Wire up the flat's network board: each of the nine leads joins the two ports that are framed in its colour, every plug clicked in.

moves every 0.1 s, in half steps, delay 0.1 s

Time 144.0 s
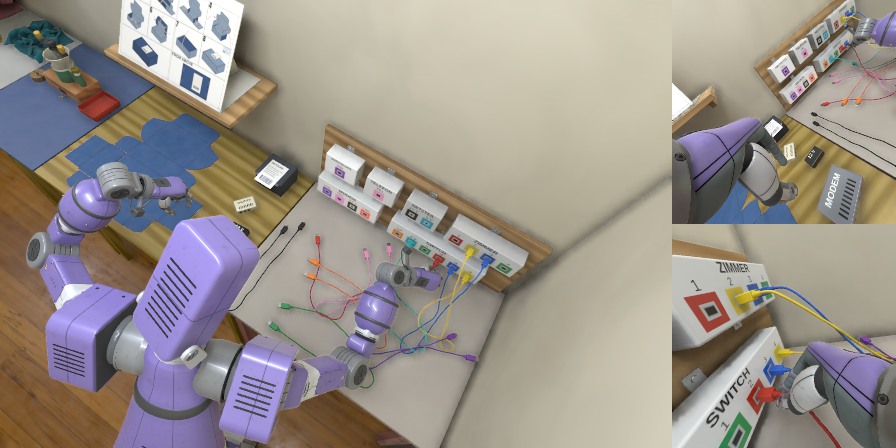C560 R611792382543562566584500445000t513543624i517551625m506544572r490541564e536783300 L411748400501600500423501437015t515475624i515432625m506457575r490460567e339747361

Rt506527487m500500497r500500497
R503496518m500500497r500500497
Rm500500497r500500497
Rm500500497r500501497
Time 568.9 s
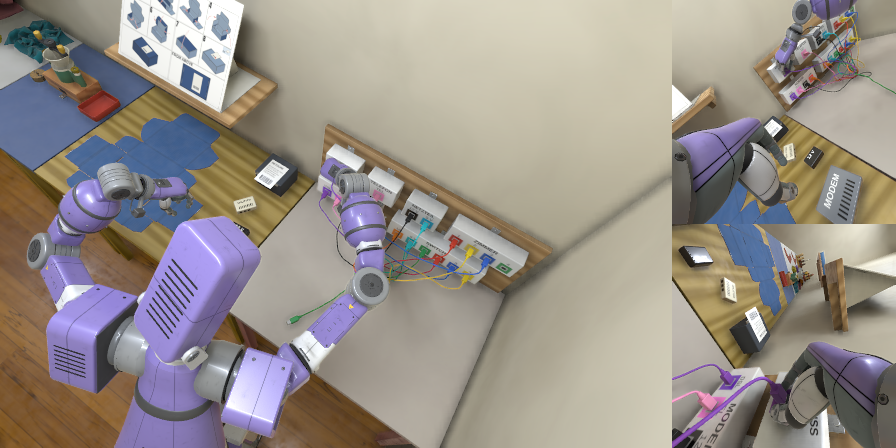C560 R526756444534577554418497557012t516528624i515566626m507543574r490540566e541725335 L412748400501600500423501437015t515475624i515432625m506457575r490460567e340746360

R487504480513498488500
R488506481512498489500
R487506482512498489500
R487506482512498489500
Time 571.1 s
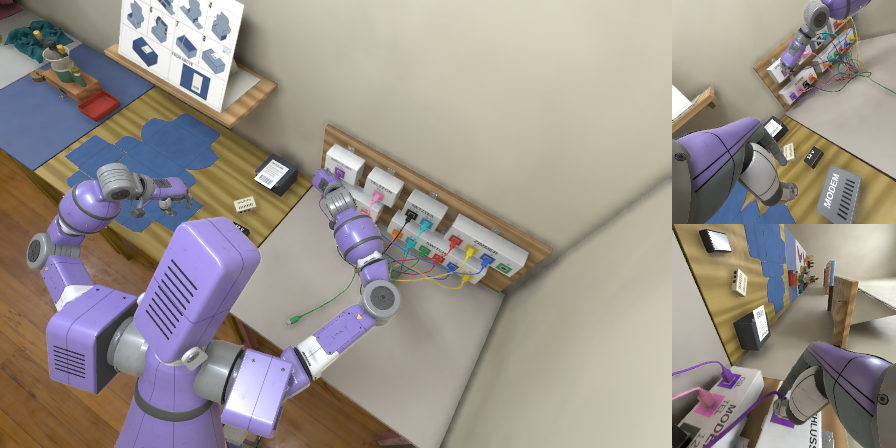C560 R522756439542562566416500554000t516536623i517553624m506543572r490540564e548725327 L412748399501600500423501437015t515475624i515432625m506457575r490460567e340746360

Ri503482492m500500497r500500497
Rt501519493m500500497r500500497
R508500507m500500497r500500497
R508500507m500500497r500501497
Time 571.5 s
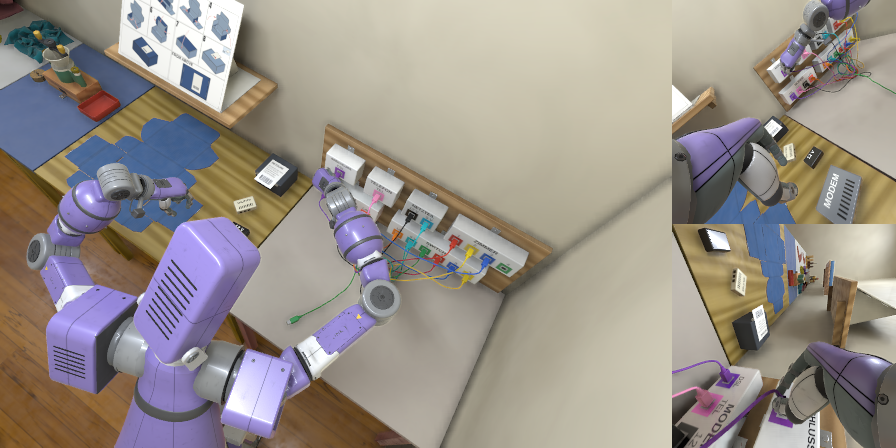C560 R522756440542562566416499554000t517536623i520553624m506543568r490540560e548725327 L412748399501600500423501437015t515475624i515432625m506457575r490460567e340746360

hold
Rt500518493i500483492m500500497r500501498
Rt500517494i500484493m500500497r500501498
Rm500501498
Rt500518493i500483492m500501498r500501499
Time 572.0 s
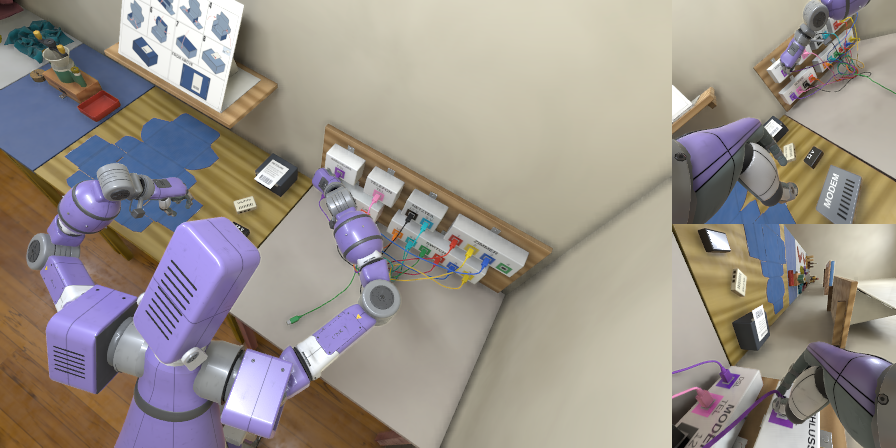C560 R522756440542562566416500554000t518536623i520553624m506544564r490542557e548725327 L412748399501600500423501437015t515475624i515432625m506457575r490460567e340746360

R510500510t500519492i499481491m500501499r500501499
R512500513
R515500516
R520500517
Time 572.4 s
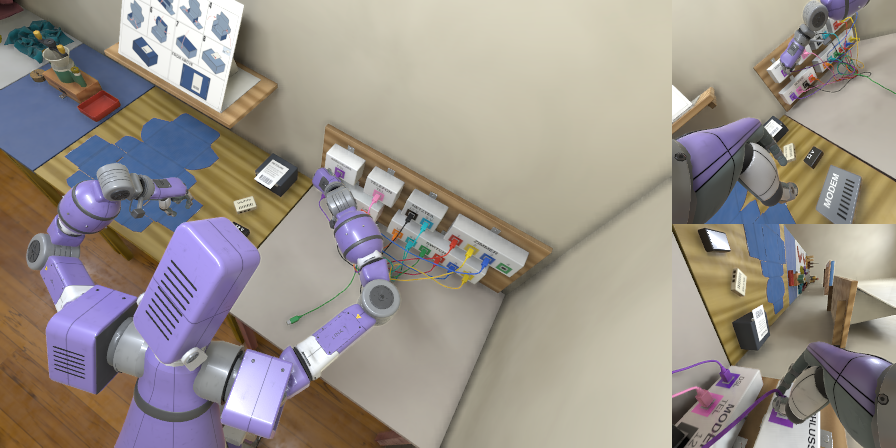C560 R522756440542562566416500554000t517538623i518554625m506545563r490543556e547725327 L411748399501600500423501437015t515475624i515432625m506457575r490460567e340746360

hold
hold
hold
R524498515
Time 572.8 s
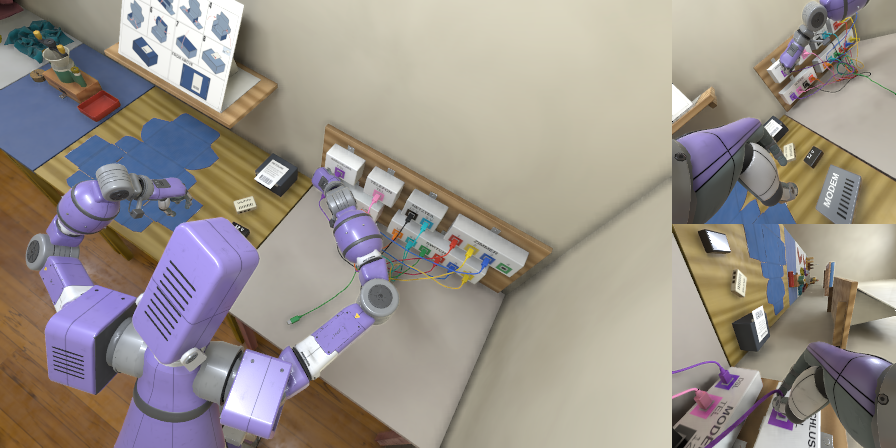C560 R522756440541562566415500553000t518538623i517552624m506545563r490543556e547725328 L411748399501600500423501437015t515475624i515432625m506457575r490460567e340746360

hold
hold
R525500514
R526502515
R530502517t499517494i502483492
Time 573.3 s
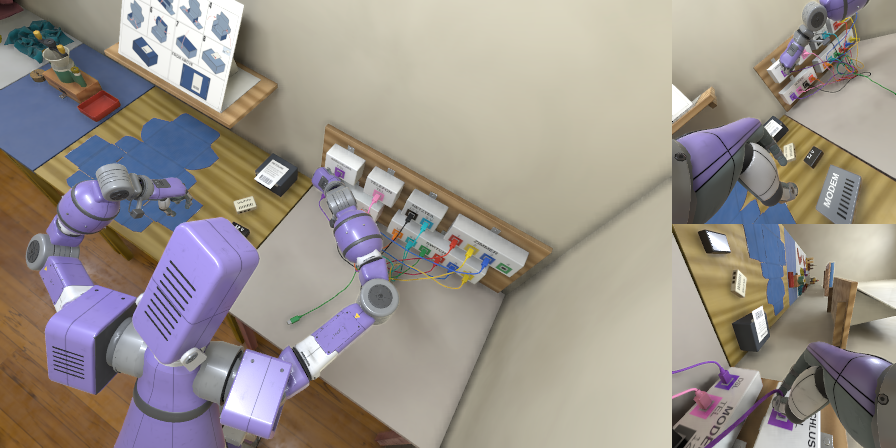C560 R522756440541562567415499553000t518538623i517553624m506545563r490543556e547725328 L411748399501600500423501437015t515475624i515432625m506457575r490460567e340746360

R530502517
R525500514
R522502513
hold
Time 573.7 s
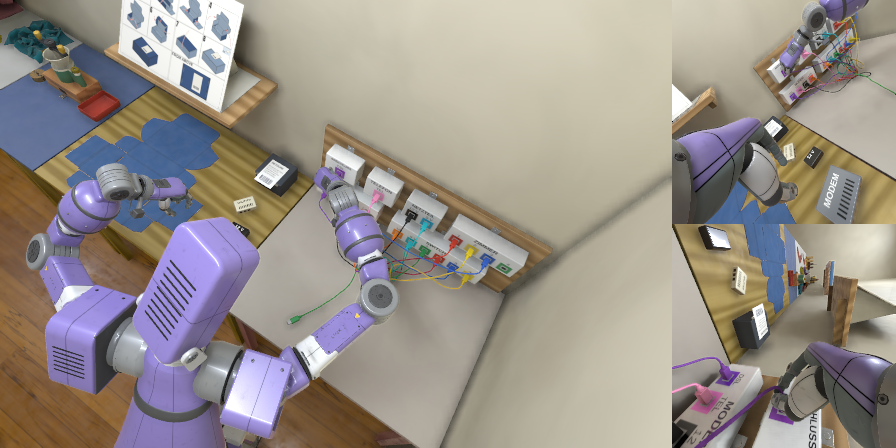C560 R524757441542562566416500553000t521543622i522553625m506545563r490543556e547726328 L411748399501600500423501437015t515475624i515432625m506457575r490460567e340746360

hold
Rt496510496i497483492
hold
hold
